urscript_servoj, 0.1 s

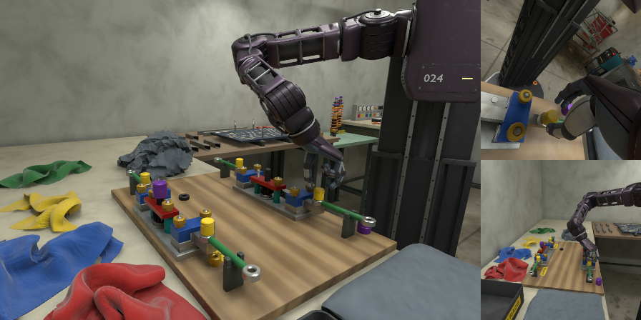R joints 62 75 -91 117 110 -67 -95, 284 -229 109, 0 0 -100, -57 82 0, 33, tips 12 17 105, 20 62 105, 5 62 105, -8 34 55, -18 32 50. Torso joints 732. Base. Camera 928 -140 319, -89 -39 -25, -41 91 3
servoj([1.0775, 1.3090, -1.5837, 2.0442, 1.9146, -1.1675, -1.6511])
rq_move(151)
set_thumb([0.012, 0.017, 0.105])
set_index([0.020, 0.062, 0.105])
set_middle([0.005, 0.062, 0.105])
set_ring([-0.008, 0.034, 0.055])
set_little([-0.018, 0.032, 0.050])
set_torso([0.732])
set_base([0.000, 0.000, 0.0000])

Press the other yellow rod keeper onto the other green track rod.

servoj([1.0529, 1.2918, -1.5927, 2.0174, 1.9021, -1.1448, -1.6714])
set_middle([0.005, 0.063, 0.105])
